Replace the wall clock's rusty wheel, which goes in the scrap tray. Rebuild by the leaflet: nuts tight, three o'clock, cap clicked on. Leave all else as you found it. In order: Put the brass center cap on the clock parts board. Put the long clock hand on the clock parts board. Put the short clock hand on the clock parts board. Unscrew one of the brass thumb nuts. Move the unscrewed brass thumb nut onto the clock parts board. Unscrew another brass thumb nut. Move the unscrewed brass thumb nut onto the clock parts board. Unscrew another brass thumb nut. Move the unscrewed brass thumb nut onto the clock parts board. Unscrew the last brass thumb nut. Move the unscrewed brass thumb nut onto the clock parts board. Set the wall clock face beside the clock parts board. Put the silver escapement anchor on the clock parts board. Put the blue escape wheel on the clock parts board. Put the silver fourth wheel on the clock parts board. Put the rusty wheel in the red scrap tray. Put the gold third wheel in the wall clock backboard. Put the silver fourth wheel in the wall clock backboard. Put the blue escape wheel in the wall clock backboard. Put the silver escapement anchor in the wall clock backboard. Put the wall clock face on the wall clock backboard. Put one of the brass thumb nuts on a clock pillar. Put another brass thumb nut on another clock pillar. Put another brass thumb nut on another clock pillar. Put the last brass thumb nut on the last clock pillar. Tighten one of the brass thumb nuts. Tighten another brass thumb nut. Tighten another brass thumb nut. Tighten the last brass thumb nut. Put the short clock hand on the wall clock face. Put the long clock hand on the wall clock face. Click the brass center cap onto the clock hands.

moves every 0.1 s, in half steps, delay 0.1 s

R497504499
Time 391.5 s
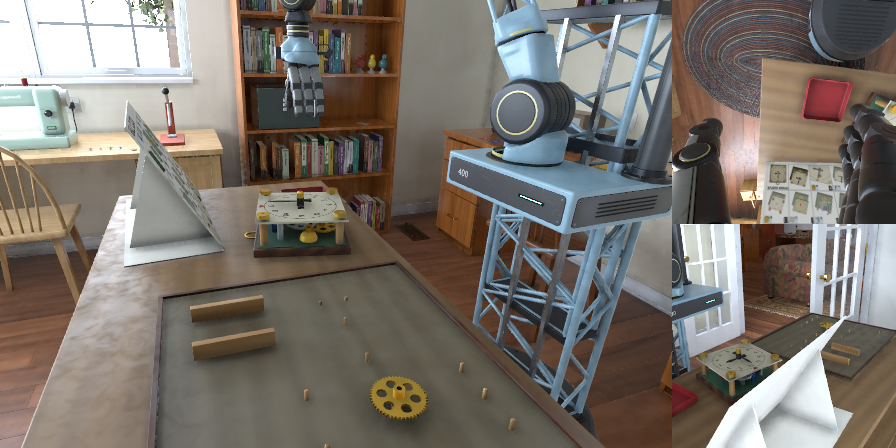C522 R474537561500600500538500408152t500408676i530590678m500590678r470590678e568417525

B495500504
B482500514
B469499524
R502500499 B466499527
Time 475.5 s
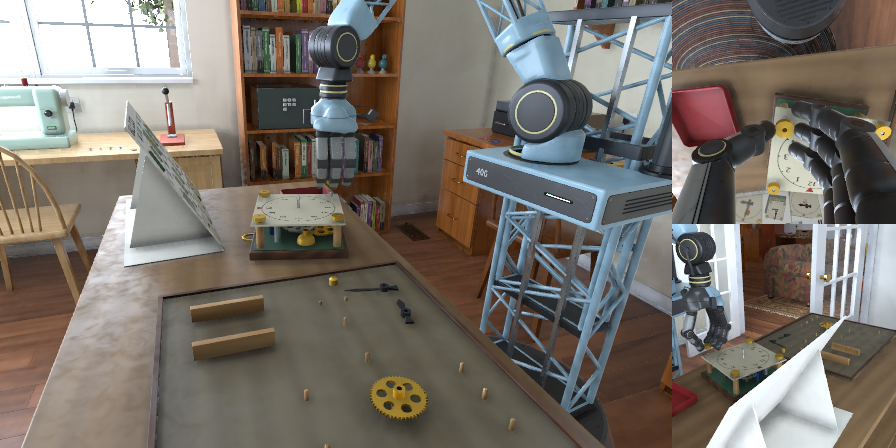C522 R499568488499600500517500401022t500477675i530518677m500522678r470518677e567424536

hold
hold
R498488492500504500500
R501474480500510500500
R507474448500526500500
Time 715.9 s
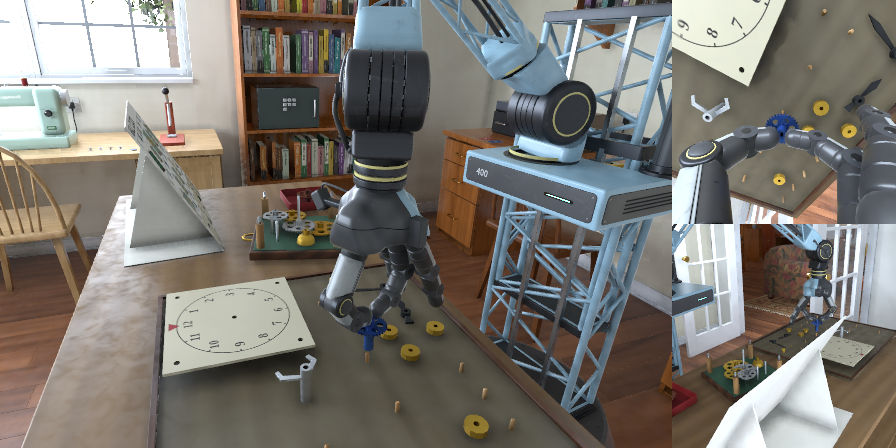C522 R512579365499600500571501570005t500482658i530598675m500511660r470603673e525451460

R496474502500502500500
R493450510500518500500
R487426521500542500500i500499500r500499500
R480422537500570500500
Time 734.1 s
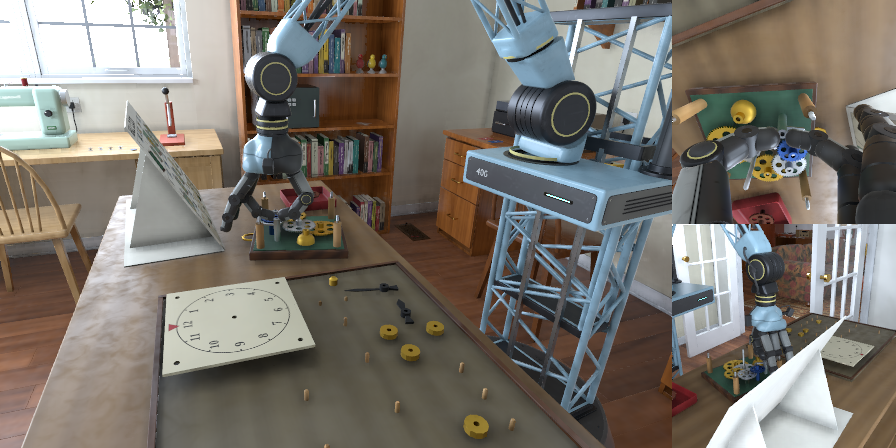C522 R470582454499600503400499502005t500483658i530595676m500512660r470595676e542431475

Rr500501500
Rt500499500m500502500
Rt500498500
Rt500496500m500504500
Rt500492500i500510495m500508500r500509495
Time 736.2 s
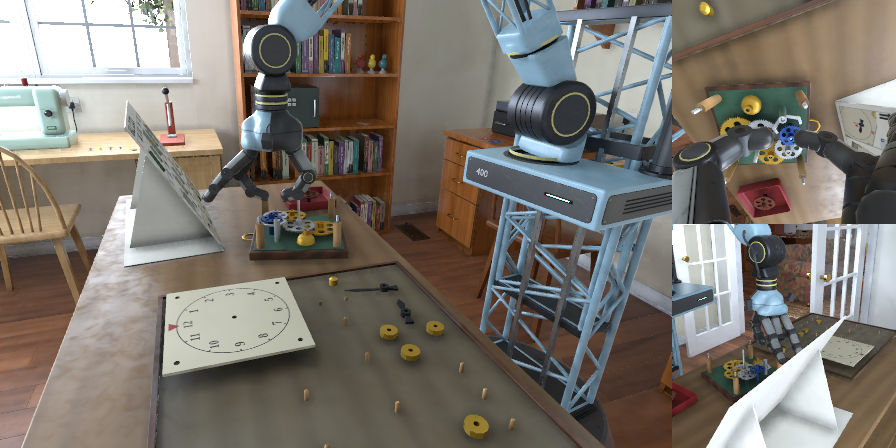C522 R470568451499600502400499502022t500476658i530624657m500522660r470625657e549426477

R490488421498500500500
R492502435
R492504456498500498500
R495502478
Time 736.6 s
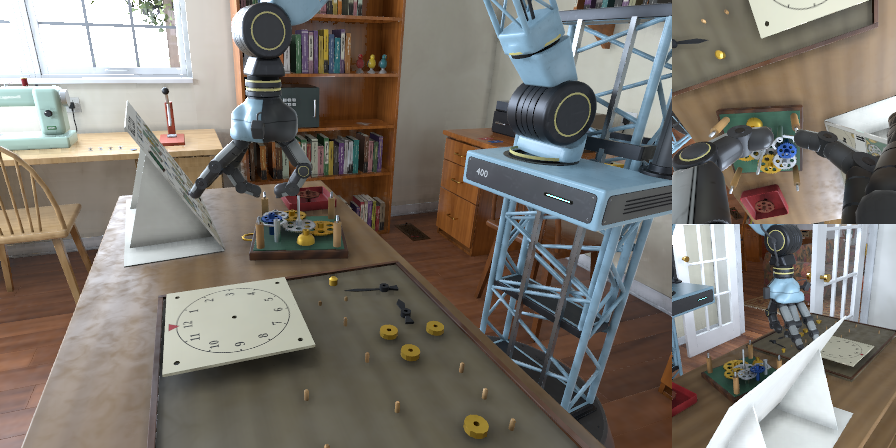C522 R469563437499600501400499502022t500476658i530624657m500522660r470625657e550426471

R496502492498500500500
hold
hold
hold
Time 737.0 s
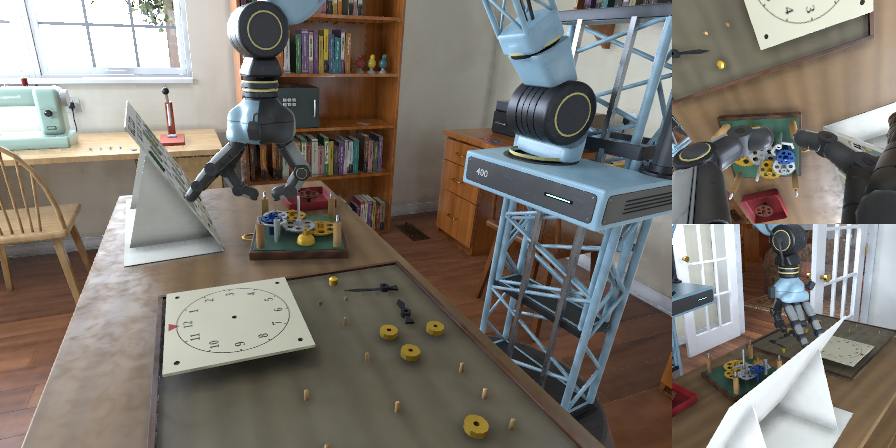C522 R468563434500600500400500502022t500476658i530624657m500522660r470625657e549427471

Rt500496503m500504503
Rt500474513i500499501m500526512r500498501
Rt500439513i500497502m500559515r500496502
Rt500418499i500495503m500583500r500500499
Rt500426486m500568491r500496501
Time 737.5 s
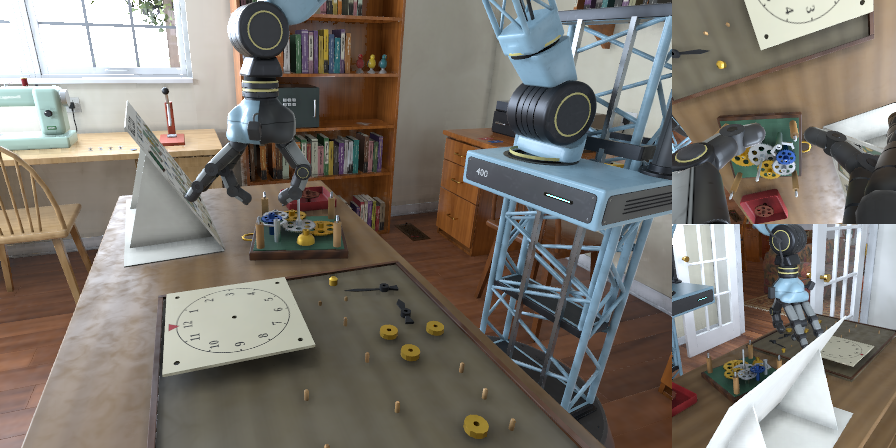C522 R469563434500600500400500502068t500455670i530623658m500546673r470622659e549427471

Rm500542484r500497501
Ri500499500m500518490
Rt500491494
hold
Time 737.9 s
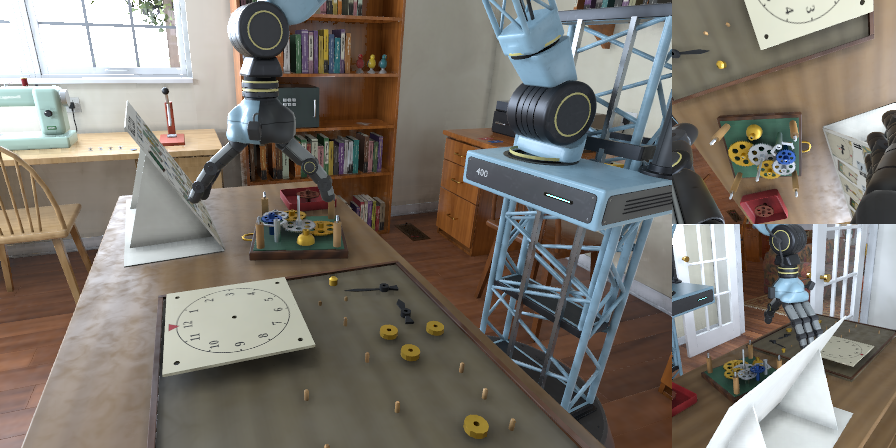C522 R469563434500600500400500502152t500383657i530618660m500617661r470618660e549427471

R498494496500498500500r500499500
R497478490500490500500t500502502i500499501m500499501r500499501
R496472466500468500500t500501502r500499501
R492482433498434500500t500501501i500499500m500499500e509490513
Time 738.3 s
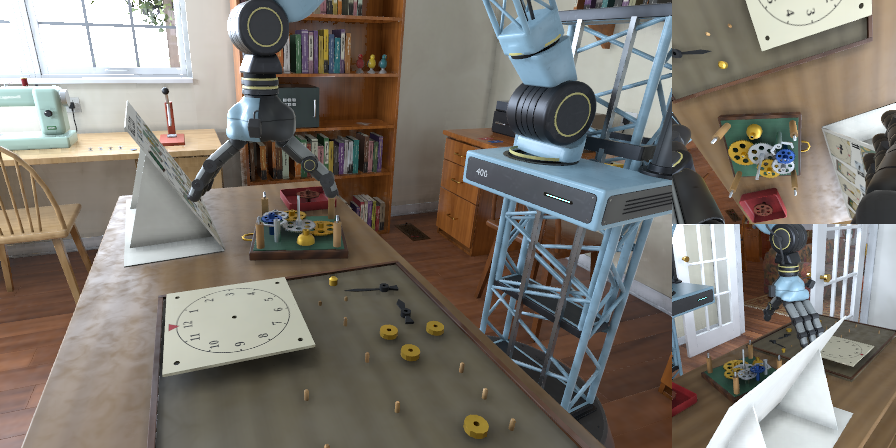C522 R469561433500600500400500500152t500381656i530618660m500618661r470616661e550426471

R489496407498410500500t500502502i500499501m500499501r500497502e492502508
R488502397498398500500i500498501m500498501r500498501
R488502393498396500500t500503502i500501500m500500499r500500499
R488502391498394500500t500501501i500500499r500500499
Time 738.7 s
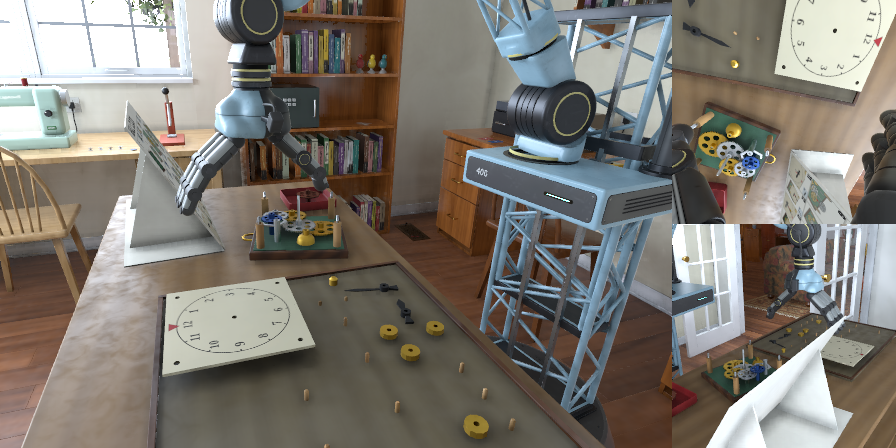C522 R467558418500600499416499447152t500383658i530617661m500617662r470615662e545429470

R488506393496396502500m500502499
R490512393496396502500t500503502i500498501m500501500r500499501
R490526397496400502500t500499500m500499501r500501500
R489550403496406502500r500501499
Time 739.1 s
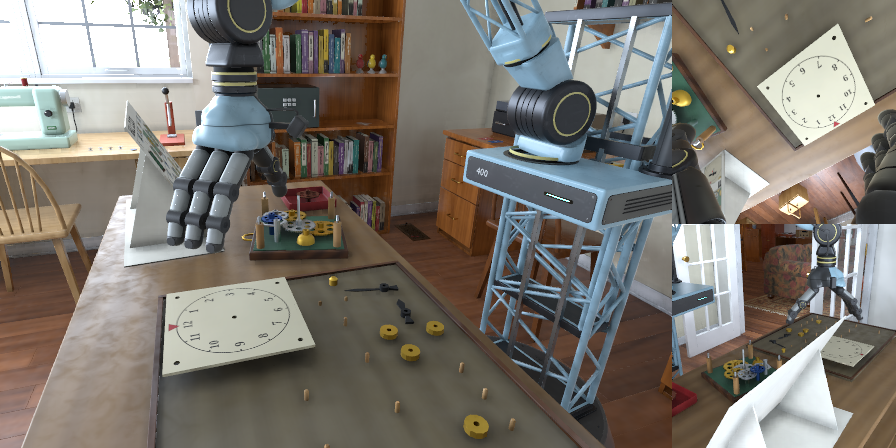C522 R466558396501600498474498403152t500384659i530616662m500618661r470614663e536438466

R490574421496424502500t500499499
R493590448498450502500m500499500
R496588472498474502500
R497570490
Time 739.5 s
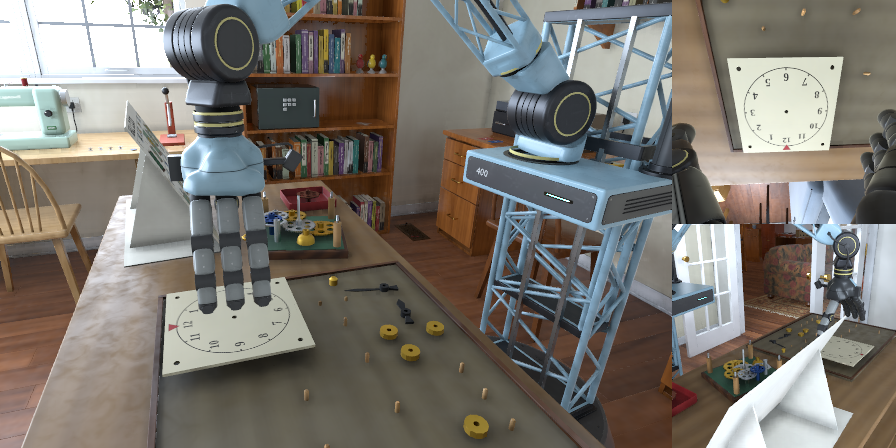C522 R464573380502600497530497405152t500384659i530615662m500615662r470613663e523453459

R496544498r500502499
R498520500
hold
hold
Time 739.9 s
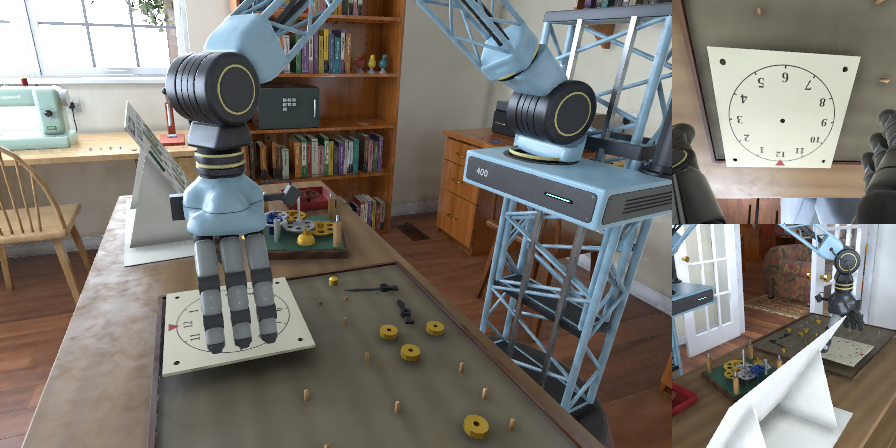C522 R464580379501600496532496405152t500384659i530615662m500615662r470614662e522455458

hold
R496518500
R496532500e503492510
R496546500
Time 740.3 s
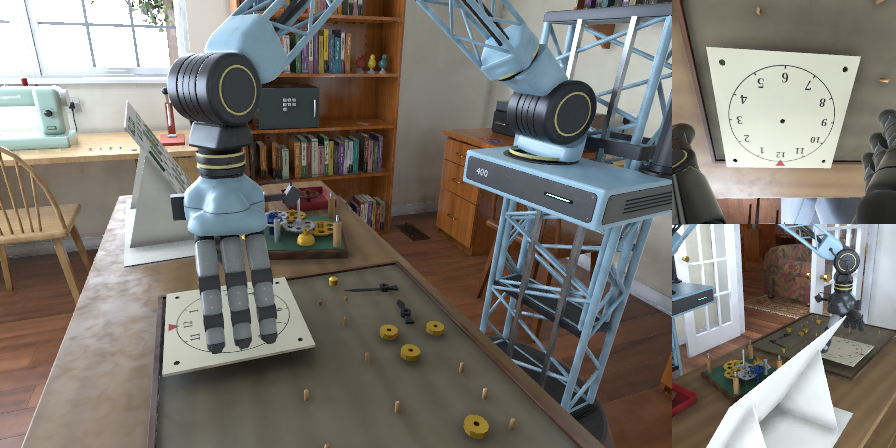C522 R464581379501600496532496405152t500384659i530615662m500615662r470615662e521455458

R496546498
R498542498
R498536498
R498524500
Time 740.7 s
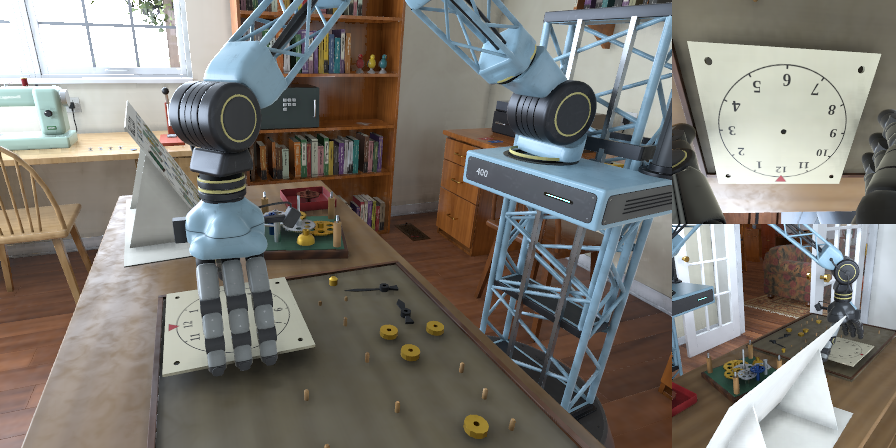C522 R464589379501600496532496405152t500384659i530615662m500615662r470615662e519460457

hold
hold
Ri500499500m500498501r500498501
Rt500503503i500495502m500495503r500494503
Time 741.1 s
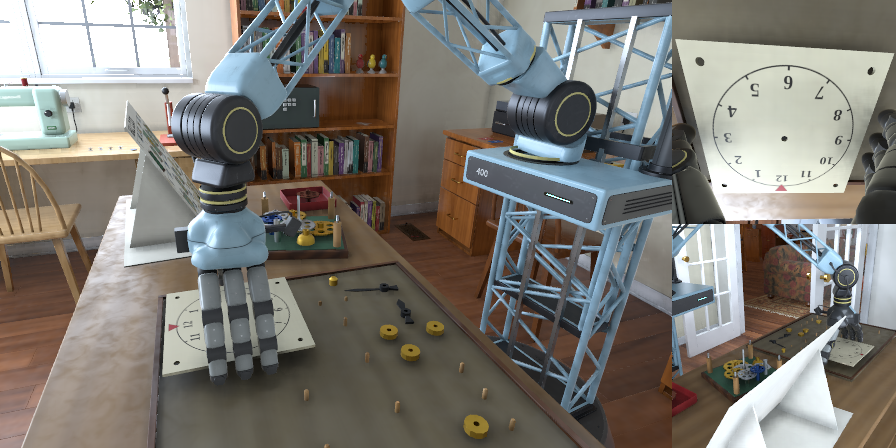C522 R464592379501600496532496405152t500384659i530615662m500615662r470615662e518461457

Rm500495503
Rt500504504i500495504m500495504r500495504
Rt500505504i500496503m500496503r500497503
Rt500501500i500501500m500499500r500501499
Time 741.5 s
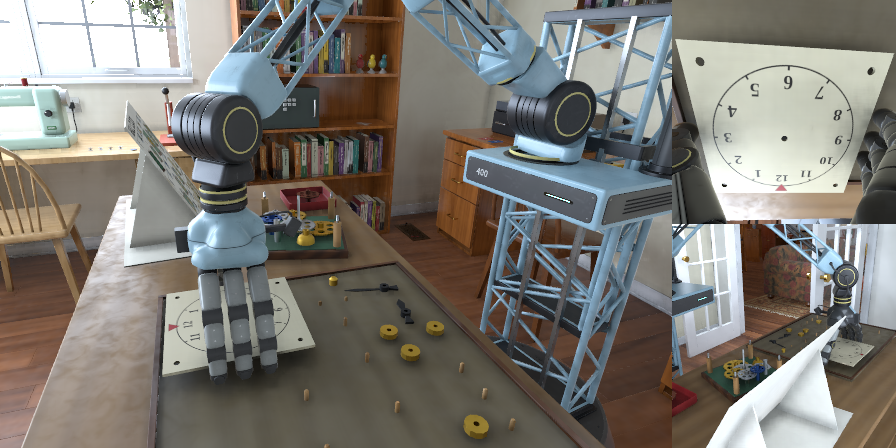C522 R464592379501600496532496405152t500387662i530610665m500610666r470609665e518461457

Rt500506503i500497501m500496502r500498501
Rt500500501i500499501m500499501
Rt500499500m500501500r500500501
Rt500506504i500495503m500497502r500496503
Rt500502501i500499500m500499500r500500501
Rt500505503i500498501m500497501r500498501
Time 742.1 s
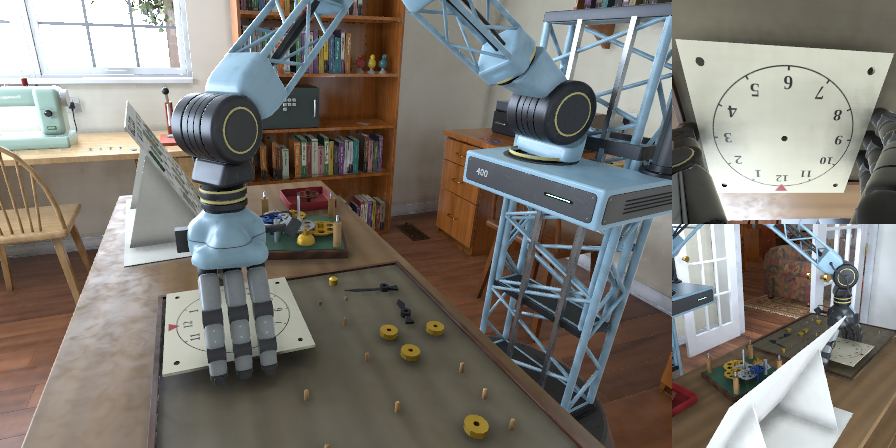C522 R464592379501600496532496405152t500389664i530607667m500607667r470608667e518461457

Rt500510506i500495503m500495503r500495502
Rt500518509i500491505m500491505r500491504
Rt500518509i500491505m500490505r500491504
Rt500516508
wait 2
R498500498
R498496498
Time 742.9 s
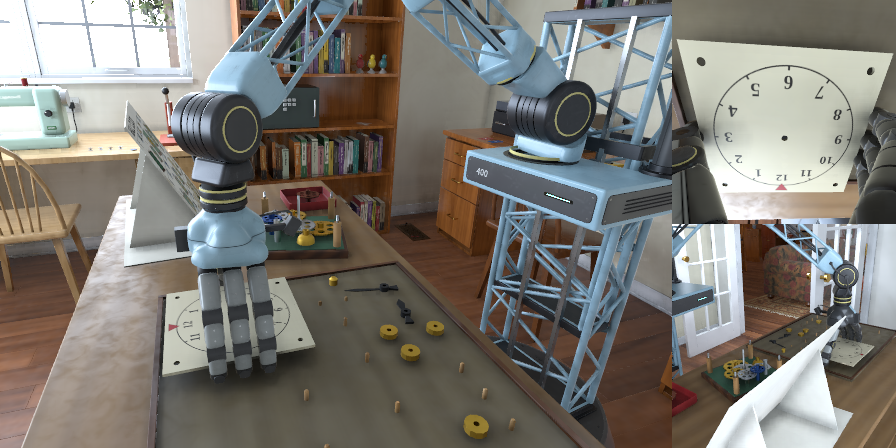C522 R464591379501600496532496405152t500395667i530605669m500604669r470604668e518461457

R498494498
R496492498
hold
hold
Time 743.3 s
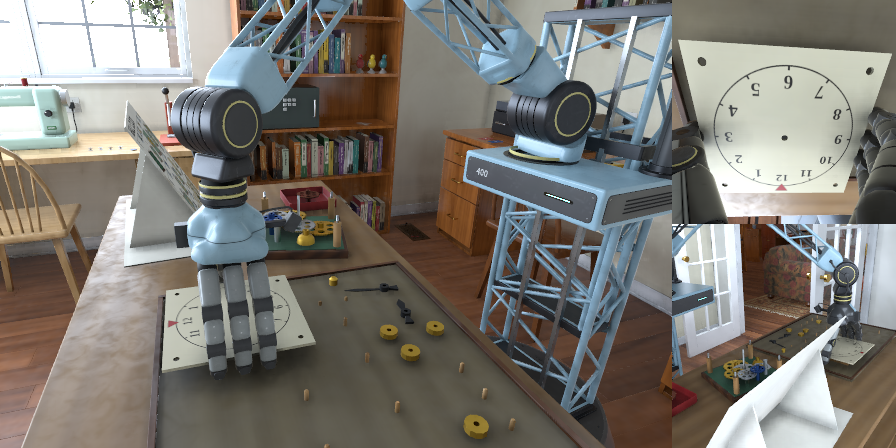C522 R464589379501600496532496405152t500395667i530604669m500604669r470604668e519460457

R498502500
hold
hold
R498486498
R498466498
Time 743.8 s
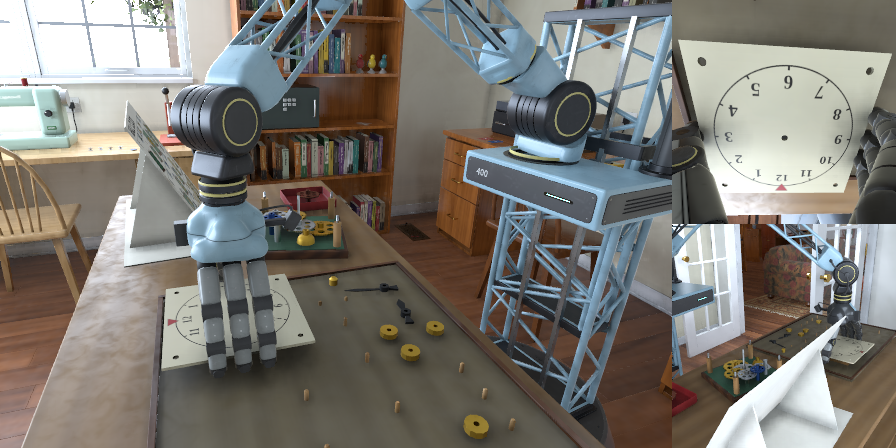C522 R464589379501600496532496405152t500395667i530604669m500604669r470604668e519460457

R498438502t500514507r500491504
R498426508
R501422524500502500500
R506430544500504500500
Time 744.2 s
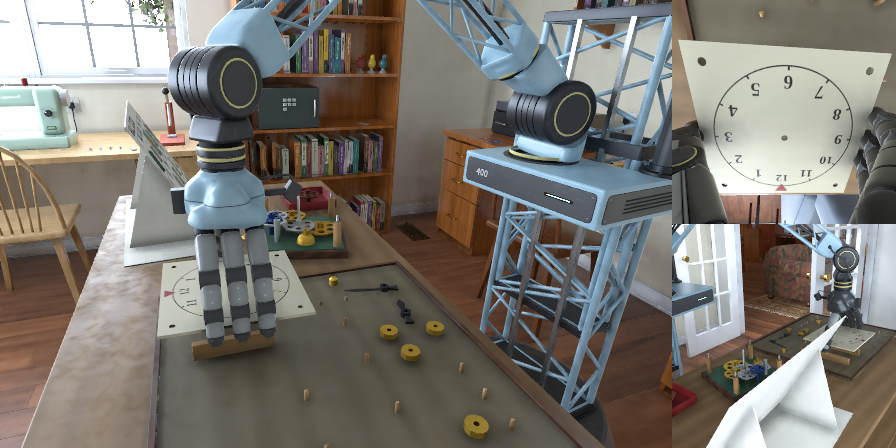C522 R464576380501600496532496405152t500395667i530604669m500604669r470604668e522454460

R510450565500506498500
R512472579500506498500
R513492587502506498500
R515498591502506498500
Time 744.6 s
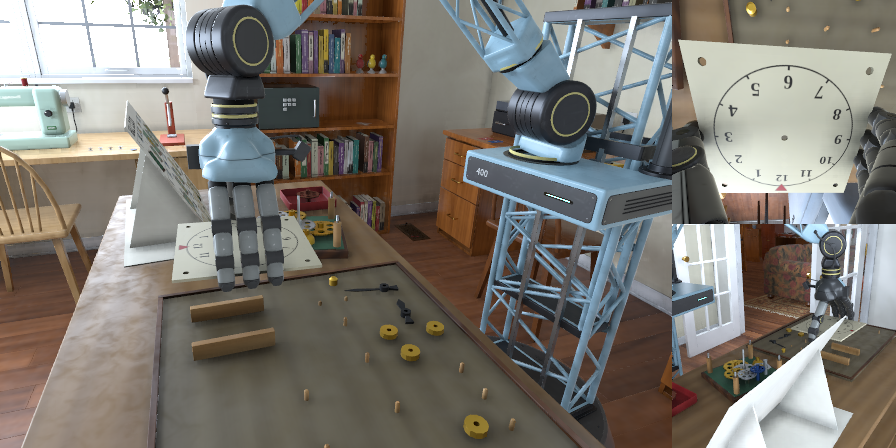C522 R467567394500600496528496404152t500395667i530604669m500604669r470604668e529444469

R515502591500508498500
R515504589500508498500
R515504589500508498500
R515502589502506498500e549454559
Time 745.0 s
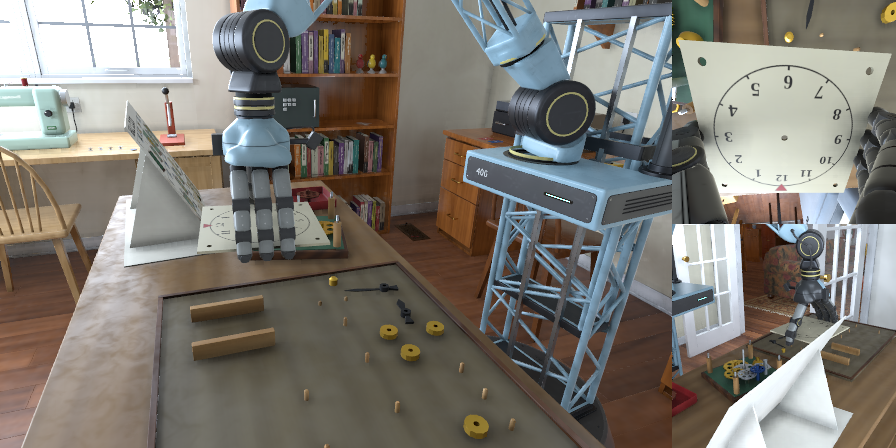C522 R470567412500600496523496403152t500395667i530604669m500604669r470604668e534437479

R513502591502506498500
R513502591502506498500
R515502587500508498500
R515502587500508500500t500513507i500493503m500491505r500490505
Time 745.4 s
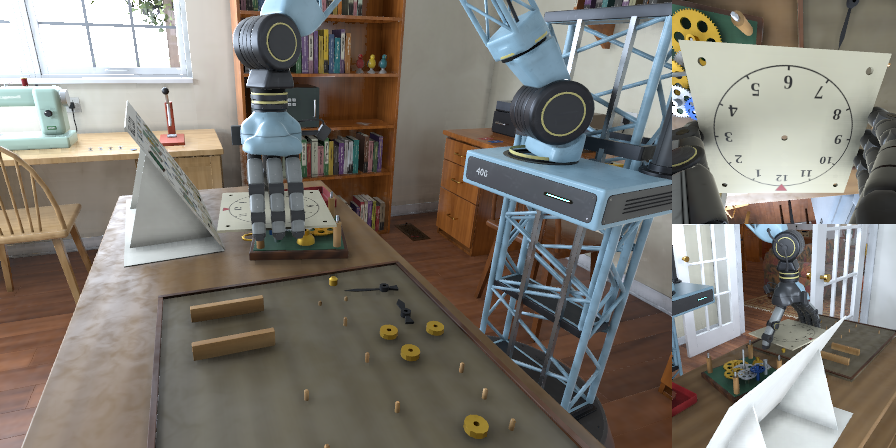C522 R474567430501600496519496402152t500395667i530604669m500604669r470604668e540431489

R515502591500508500500
R515502591502506498500
R515502589502506498500
R515504589500506498500
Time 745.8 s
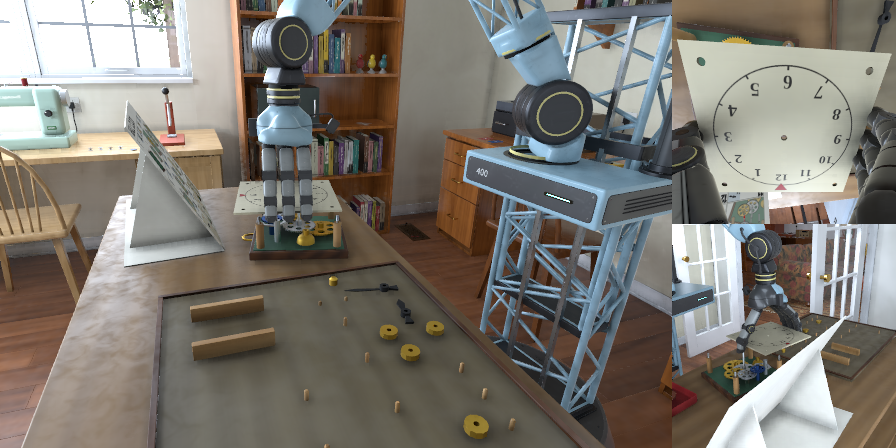C522 R477567449501600496514496401152t500394667i530604669m500604669r470603669e547426497

R515508587500508498500
R512514579
R507526552502504500500
R503532526
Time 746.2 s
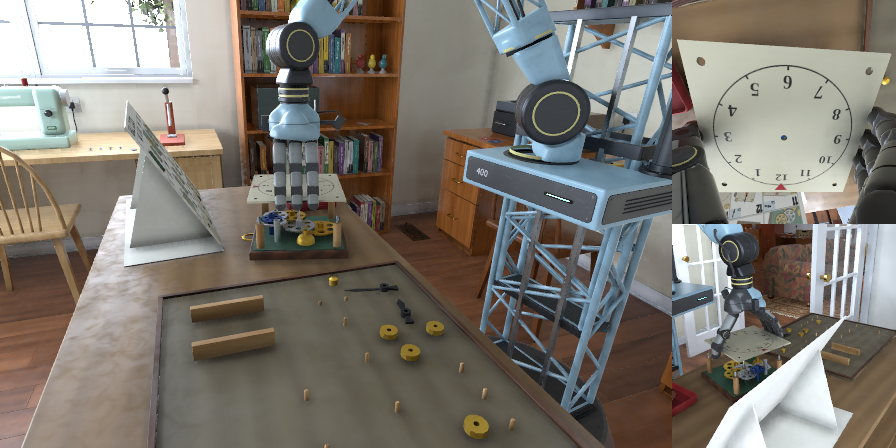C522 R480569465501600496510496401152t500394667i530604669m500604669r470603669e552424504

R500522506
R498510500
hold
hold
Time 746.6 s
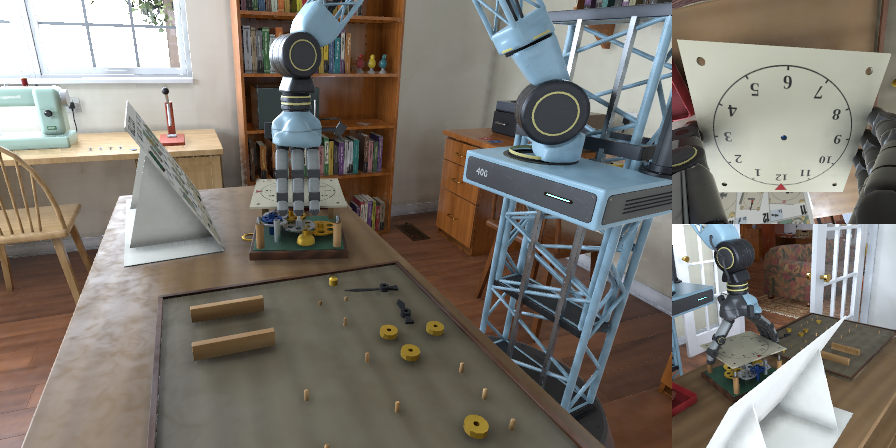C522 R481572467501600497509496400152t500394667i530604669m500604669r470603669e551424505

hold
R498508498
R498514496
R496518498
R496516498
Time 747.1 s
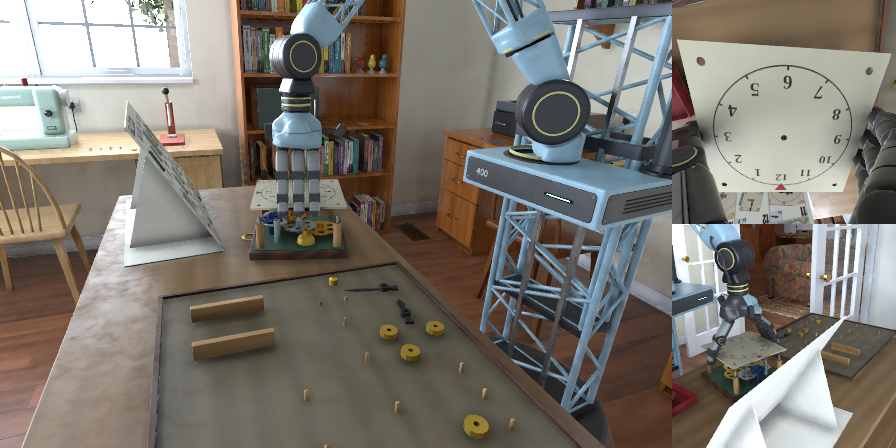C522 R481573467501600497509497400152t500394667i530604669m500604669r470603669e550425504

R498510500
hold
hold
hold
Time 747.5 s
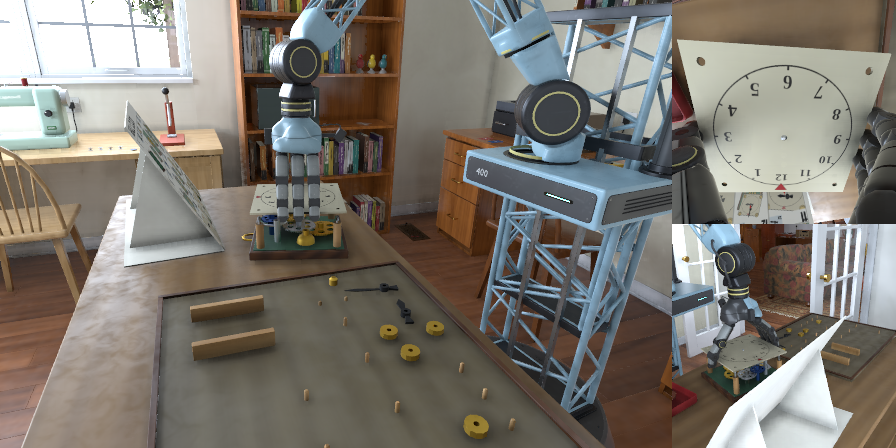C522 R481575467501600497509497400152t500394667i530604669m500604669r470603669e549425504

R498510500
R498516500
R498520498
R496516498
R498514498
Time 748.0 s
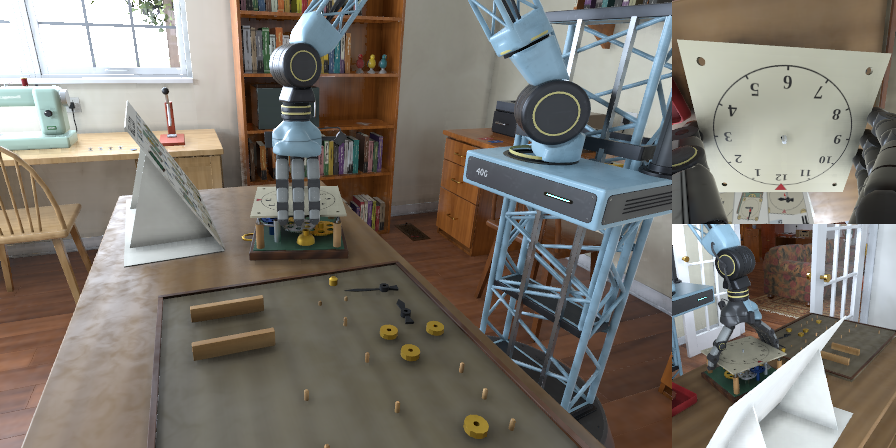C522 R481577467501600497509497400152t500394667i530604669m500604669r470603669e547426504

R498516500
R498520500
R498520500
R498514498
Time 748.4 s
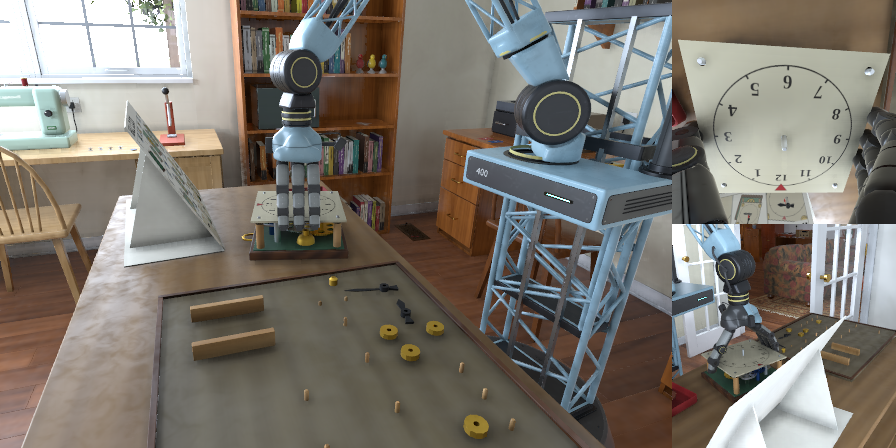C522 R481580467501600497509497400152t500394667i530604669m500604669r470603669e546428504

R498506498
R496504498500500502500
hold
hold
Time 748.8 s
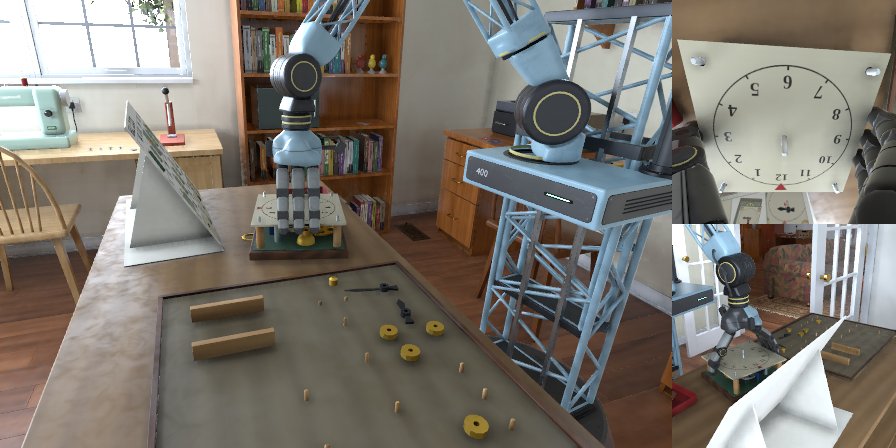C522 R481581467500600496509496400152t500394667i530604669m500604669r470603669e545428504

hold
R498502500m500492503r500490505
R498504500t500510506i500496503m500494503r500492504
Rt500503502i500499501m500498501r500498501
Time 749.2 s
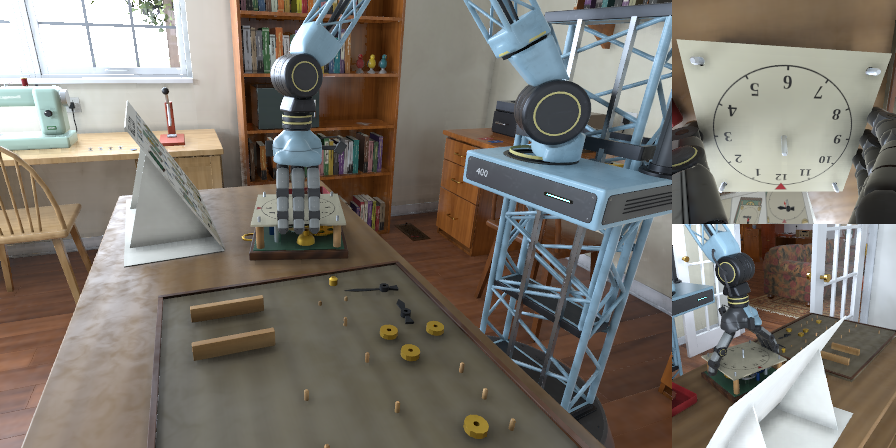C522 R481581467500600496509496400152t500394667i530604669m500603669r470603669e545428504

Rt500500499i500500499m500501500r500500499
Rt500500499i500500499r500501499
Rt500499499i500501499m500501499r500501499
Ri500501499m500501499r500501499
Rt500497498i500504498m500503497r500504498
Rt500496497i500504498m500504497r500504498
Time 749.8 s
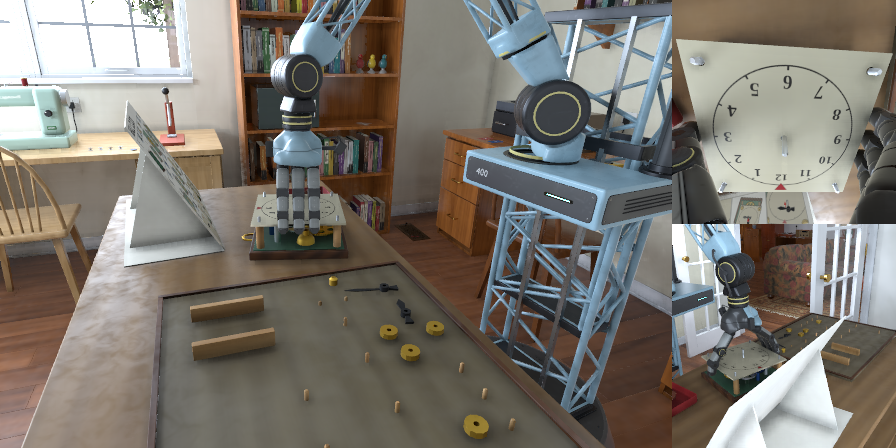C522 R481581467500600496509496400152t500391664i530606667m500606667r470606667e545428504

Rt500497497
Rt500497498i500503498m500504497r500503498
Rt500497498i500503498m500504498r500504498
Ri500503498r500504498
R498500498i500503498r500503498
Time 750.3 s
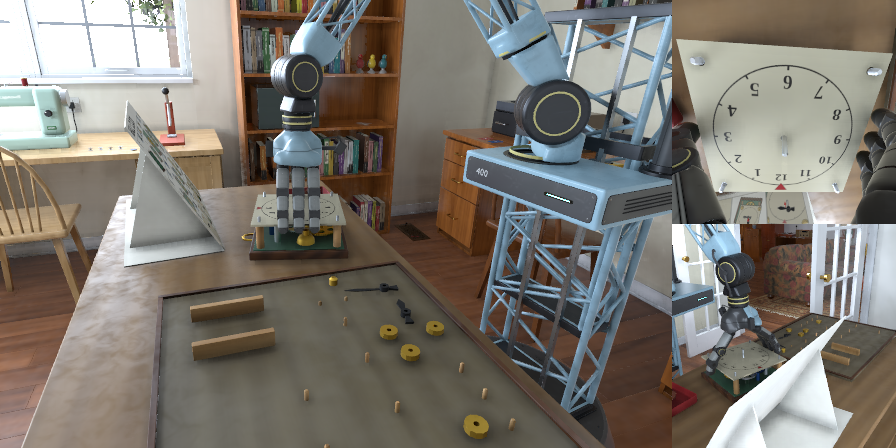C522 R481581467500600497509497400152t500387661i530611664m500612664r470611664e545428504

R498490498t500498499
R498478498502500500500m500501499
R498464500506500500500
R498454498506500500500
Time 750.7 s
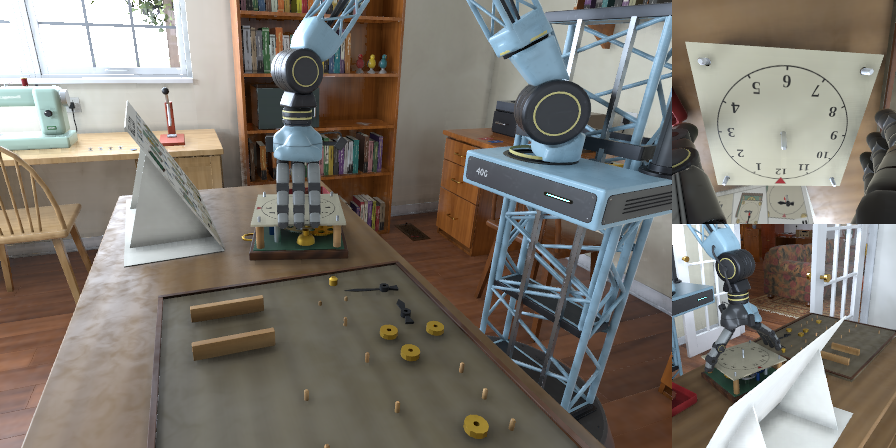C522 R481578467500600497509497400152t500385660i530613663m500613663r470613663e547427504

R496446498
R496444500
R498456500
R498470498
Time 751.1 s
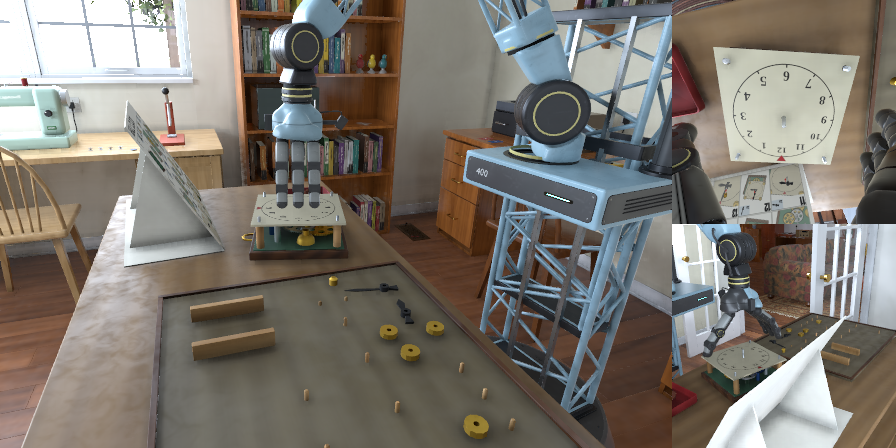C522 R481566467499600500509500400152t500385660i530613663m500613663r470613663e555421502

hold
R496498500
hold
hold
Rt500501501i500501500m500499501r500501500
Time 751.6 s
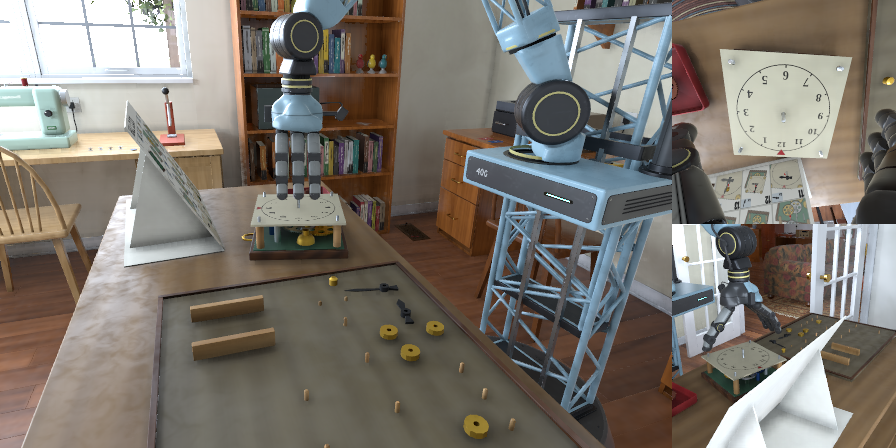C522 R481564467499600500509500400152t500385660i530613663m500613663r470613663e556421502

Rt500506505i500504499m500493505r500504499
Rt500514511i500507497m500485511r500507497
Rt500520513m500480513
Rt500518512i500507495m500483511r500507495
Ri500505497r500505497
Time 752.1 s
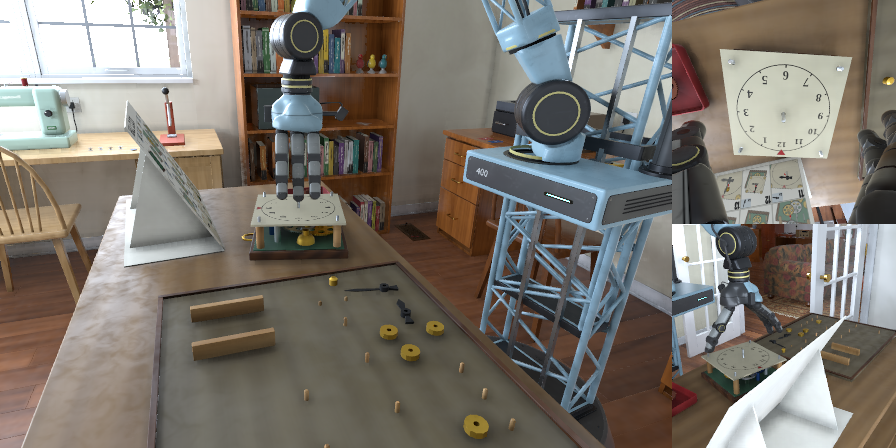C522 R481564467499600500509500400152t500395668i530620660m500601672r470620660e556421502

hold
hold
hold
R500486494502504500500t500505500m500496500
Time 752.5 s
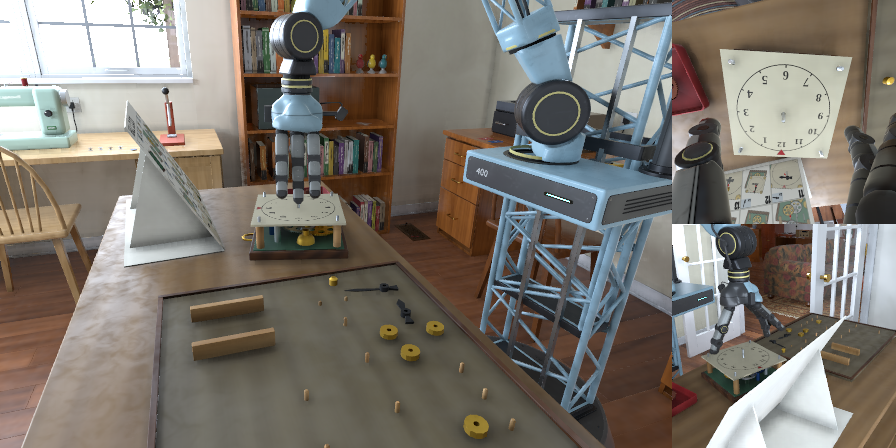C522 R481564467499600500509500400152t500406676i530625657m500591678r470625657e556421502

R505474482502510500500t500508500m500493500
R517474453500526500500t500510500m500490500
R530486426500544498500t500510499m500490500
R537496406500556498500t500509500m500490500
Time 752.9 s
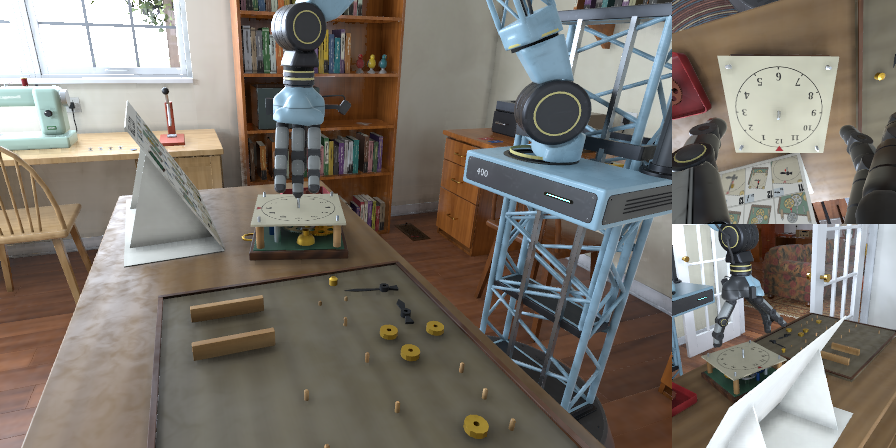C522 R482560463499600500501500400146t500414676i530625657m500584678r470625657e560419499

R542500398500562500500t500508500m500489500
R544504396500562500500t500507500m500489500
R544504396498562500500t500506500m500489500e538484460
R544504396498562500500t500506499m500489500
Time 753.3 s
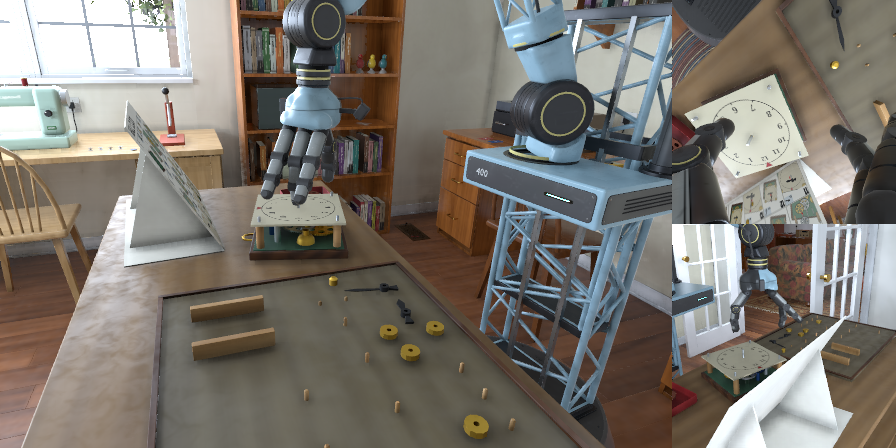C522 R491559444499600500460500408122t500424677i530625657m500570678r470625657e563417488

R542502396498562500500t500507499m500489500
R544502394500562500500t500508500m500489500
R544504396500562498500t500508500m500489500
R544504398498562498500t500509500m500488498
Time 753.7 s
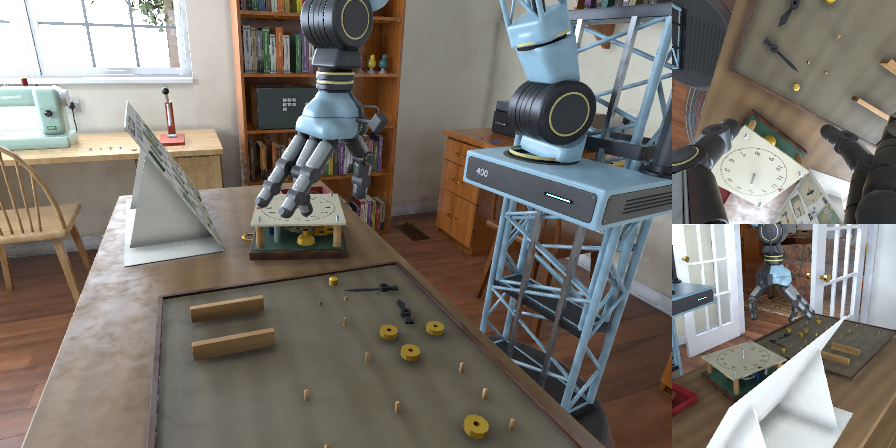C522 R500559423499600500425500434102t500432676i530625657m500557678r470625657e564417478

R542502398498562500500t500509499m500488493
R542502394498562500500t500509500m500488489
R542502394500562500500t500509500m500489485
R542502396500562500500t500509500m500490488
